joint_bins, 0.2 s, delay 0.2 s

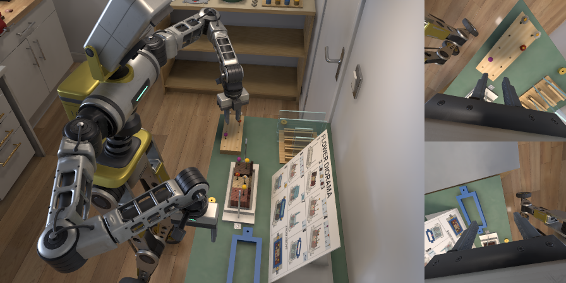R joints 80 70 -74 118 90 -98 129, 378 -299 234, 0 0 -100, -99 -14 0, 78. L joints 89 72 -105 129 -100 78 7, 324 269 143, 0 0 -100, 79 62 0, 32. Torso joints 467. Base. Camera 581 -750 1065, -23 67 -71, 95 30 -2

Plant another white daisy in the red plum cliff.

128 128 128 128 128 128 128 180 122 149 129 109 130 120 88 74 128 128 128 128
